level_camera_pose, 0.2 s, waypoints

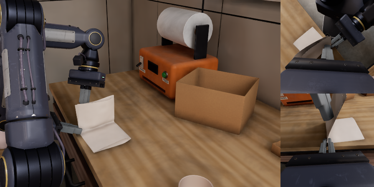R -212 488 826, 79 45 41, 47 0 -88, 5. L -187 410 832, -13 91 -41, -95 0 30, 0. Camera 1383, 0 40 92, 100 0 0
R447622457579545541547500412005 L453603458487591459405500530000

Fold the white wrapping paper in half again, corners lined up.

R447622456579546541547500411008 L455606455487591459405500530000
